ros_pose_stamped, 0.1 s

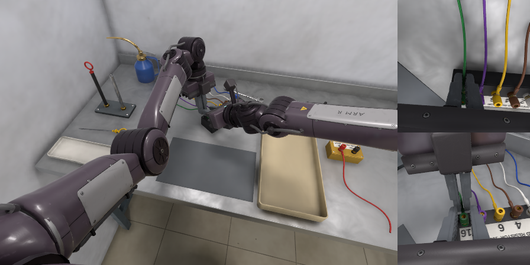R 639 101 70, 55 63 -55, 75 -66 0, 18. L 659 128 52, -16 -21 -96, 80 -60 0, 5. Camera 133 18 570, 62 15 -77, 23 -97 0
right_pose: {position: {x: 0.6392, y: 0.1009, z: 0.0701}, orientation: {x: -0.802, y: -0.364, z: -0.432, w: 0.196}}
right_gripper: {position: 0.0182}
left_pose: {position: {x: 0.6589, y: 0.1281, z: 0.0524}, orientation: {x: 0.888, y: 0.441, z: -0.119, w: 0.059}}
left_gripper: {position: 0.0050}

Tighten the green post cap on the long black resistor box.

right_pose: {position: {x: 0.6405, y: 0.1000, z: 0.0701}, orientation: {x: -0.745, y: -0.467, z: -0.402, w: 0.256}}
left_pose: {position: {x: 0.6589, y: 0.1280, z: 0.0523}, orientation: {x: 0.888, y: 0.441, z: -0.119, w: 0.059}}
left_gripper: {position: 0.0048}
